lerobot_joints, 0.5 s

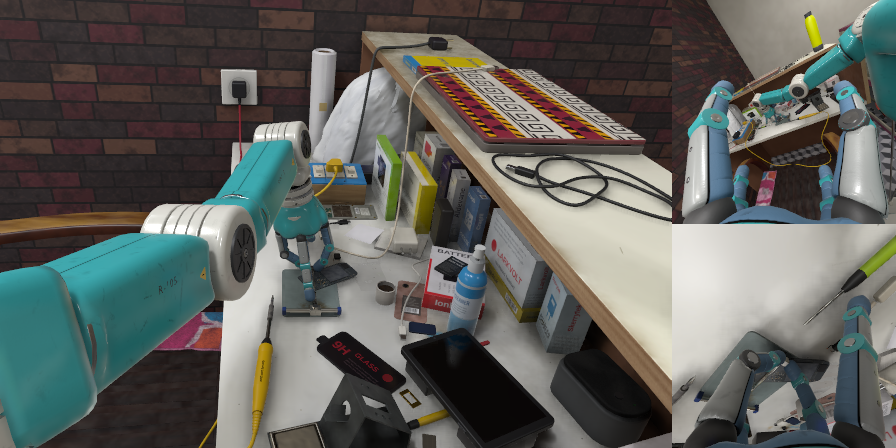R joints 62 31 17 30 -4 -93 77, 589 -539 17, -4 -23 -97, -11 -97 23, 3, tips 0 -7 122, 84 0 118, 0 9 123, -84 0 118. L joints 37 45 -15 137 -82 46 -86, 339 61 326, 8 -99 -7, -95 -10 31, 126, tips 0 73 123, 73 0 123, 0 -73 123, -73 0 123. Torso joints 363. Camera -131 -443 528, 85 -16 -51, -14 -99 7
{"right_j1.pos": 62.1, "right_j2.pos": 31.1, "right_j3.pos": 16.9, "right_j4.pos": 30.3, "right_j5.pos": -4.4, "right_j6.pos": -93.2, "right_j7.pos": 76.7, "right_grip.pos": 2, "right_thumb_x.pos": 0.0, "right_thumb_y.pos": -6.9, "right_thumb_z.pos": 121.7, "right_index_x.pos": 84.4, "right_index_y.pos": 0.0, "right_index_z.pos": 117.9, "right_middle_x.pos": 0.0, "right_middle_y.pos": 9.2, "right_middle_z.pos": 122.6, "right_ring_x.pos": -83.7, "right_ring_y.pos": 0.0, "right_ring_z.pos": 118.4, "left_j1.pos": 37.2, "left_j2.pos": 45.4, "left_j3.pos": -14.7, "left_j4.pos": 136.7, "left_j5.pos": -81.9, "left_j6.pos": 46.0, "left_j7.pos": -85.5, "left_grip.pos": 100, "left_thumb_x.pos": 0.0, "left_thumb_y.pos": 72.7, "left_thumb_z.pos": 123.1, "left_index_x.pos": 72.8, "left_index_y.pos": 0.0, "left_index_z.pos": 123.1, "left_middle_x.pos": 0.0, "left_middle_y.pos": -72.8, "left_middle_z.pos": 123.1, "left_ring_x.pos": -72.8, "left_ring_y.pos": 0.0, "left_ring_z.pos": 123.1, "t1.pos": 362.8}

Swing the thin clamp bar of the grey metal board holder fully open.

{"right_j1.pos": 61.3, "right_j2.pos": 31.2, "right_j3.pos": 17.6, "right_j4.pos": 32.1, "right_j5.pos": -3.8, "right_j6.pos": -94.0, "right_j7.pos": 76.2, "right_grip.pos": 7, "right_thumb_x.pos": 0.0, "right_thumb_y.pos": -9.3, "right_thumb_z.pos": 121.7, "right_index_x.pos": 85.1, "right_index_y.pos": 0.0, "right_index_z.pos": 117.4, "right_middle_x.pos": 0.0, "right_middle_y.pos": 12.2, "right_middle_z.pos": 122.2, "right_ring_x.pos": -85.0, "right_ring_y.pos": 0.0, "right_ring_z.pos": 117.8, "left_j1.pos": 37.2, "left_j2.pos": 45.4, "left_j3.pos": -14.7, "left_j4.pos": 136.7, "left_j5.pos": -82.0, "left_j6.pos": 46.0, "left_j7.pos": -85.5, "left_grip.pos": 100, "left_thumb_x.pos": 0.0, "left_thumb_y.pos": 72.7, "left_thumb_z.pos": 123.1, "left_index_x.pos": 72.8, "left_index_y.pos": 0.0, "left_index_z.pos": 123.1, "left_middle_x.pos": 0.0, "left_middle_y.pos": -72.8, "left_middle_z.pos": 123.1, "left_ring_x.pos": -72.8, "left_ring_y.pos": 0.0, "left_ring_z.pos": 123.1, "t1.pos": 362.8}
